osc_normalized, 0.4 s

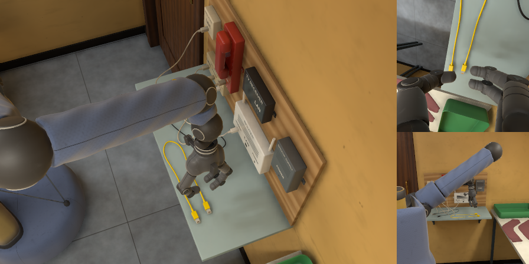R 319 -846 88, -14 -9 -99, 95 -30 -11, 25, tips 0 -25 159, 15 23 160, -15 23 160. Base. Camera -102 -1177 1238, 41 34 -85, 64 -77 0

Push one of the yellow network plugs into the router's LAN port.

[-0.043, -0.043, -0.115, 0.016, 0.006, -0.110, 0.67, 0.000, 0.000, 0.000, 0.000, 0.000, 0.000, 0.000, 0.000, 0.000, 0.000, 0.000, 0.000]
